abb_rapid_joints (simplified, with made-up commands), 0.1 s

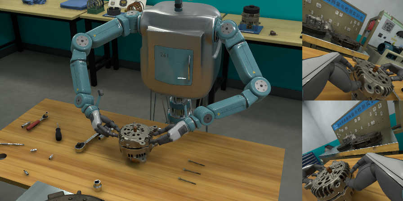R joints 89 34 -128 73 54 29 106, 585 -92 124, -12 90 -43, 99 14 1, 8, tips 15 31 123, 16 65 124, 6 43 68. L joints 44 40 -60 94 41 -13 84, 561 68 124, 11 -90 -42, -99 -13 0, 23, tips 15 -21 124, 15 -76 126, 6 -43 73. Torso joints 289. Base. Camera 1671 512 958, -81 -33 -48, -38 93 -1
T_ROB_R: MoveAbsJ [89.3,34.5,-127.5,72.5,53.7,28.5,105.8], v10, fine, tool0;
T_ROB_R: g_MoveTo 8.4;
T_ROB_R: Set_thumb [15.4,30.8,123.1];
T_ROB_R: Set_index [15.9,65.0,124.3];
T_ROB_R: Set_middle [6.1,43.3,68.1];
T_ROB_L: MoveAbsJ [43.6,40.0,-60.0,93.8,41.1,-12.9,84.2], v10, fine, tool0;
T_ROB_L: g_MoveTo 23.3;
T_ROB_L: Set_thumb [14.8,-21.2,124.2];
T_ROB_L: Set_index [14.7,-75.8,126.1];
T_ROB_L: Set_middle [6.4,-43.2,72.6];
Set_torso [288.6];
Set_base [0.0,0.0,0.0];

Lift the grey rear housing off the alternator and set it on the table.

T_ROB_R: MoveAbsJ [89.2,34.3,-127.5,72.4,53.7,28.5,105.8], v30, fine, tool0;
T_ROB_R: g_MoveTo 24.3;
T_ROB_R: Set_thumb [15.4,18.8,125.1];
T_ROB_R: Set_index [15.2,73.4,125.8];
T_ROB_R: Set_middle [6.0,43.7,74.0];
T_ROB_L: MoveAbsJ [43.7,40.1,-60.1,93.9,41.2,-12.9,84.2], v10, fine, tool0;
T_ROB_L: g_MoveTo 21.2;
T_ROB_L: Set_thumb [15.2,-21.7,124.1];
T_ROB_L: Set_index [14.7,-71.8,125.1];
T_ROB_L: Set_middle [6.4,-43.4,74.3];
Set_base [0.1,0.0,0.0];
